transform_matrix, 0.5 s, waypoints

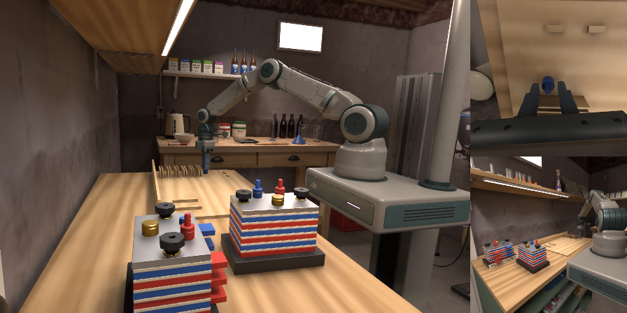R 437 -535 905, 0 -1 -100, -12 99 -1, 28. Base. Camera 680 756 1180, -28 -95 -17, -96 27 4
matrix: -0.993 -0.119 -0.003 0.437 -0.119 0.993 -0.008 -0.535 0.003 -0.008 -1.000 0.905; gripper: 0.028
base: 0.000 0.000 0.000

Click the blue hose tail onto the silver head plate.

matrix: -0.993 -0.120 -0.002 0.437 -0.120 0.993 -0.010 -0.535 0.003 -0.010 -1.000 0.905; gripper: 0.000
base: 0.000 0.000 0.001
